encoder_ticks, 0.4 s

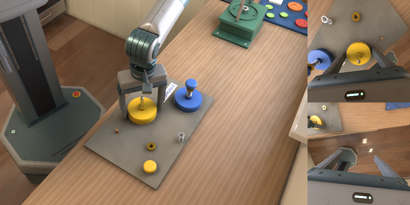R joints 113 49 -85 115 -66 103 -111, 496 -250 1172, 0 0 -100, 0 -100 0, 128. L joints 90 27 -100 97 -92 80 -135, 616 105 891, 0 0 -100, -42 -91 0, 106. Torso joints 705. Camera 1029 -265 1624, -44 44 -78, 68 73 4
3335,2608,1079,3359,1293,3222,790,128,3068,2355,909,3146,1005,2956,511,106,705

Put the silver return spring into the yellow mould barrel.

3336,2608,1079,3359,1293,3222,791,128,3106,2352,933,3124,1047,2995,523,106,705
